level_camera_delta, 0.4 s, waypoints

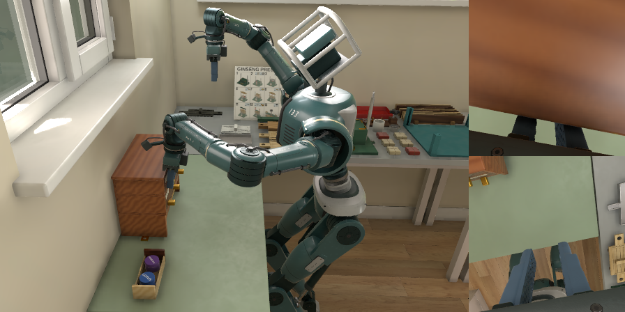R -68 421 1408, -1 100 0, 3 0 100, 27. L -196 665 1058, -15 99 1, 2 -1 100, 18. Base. Camera 851, 1 47 88, 100 -1 0

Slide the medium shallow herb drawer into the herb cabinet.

R500500500 L496500500500500500514
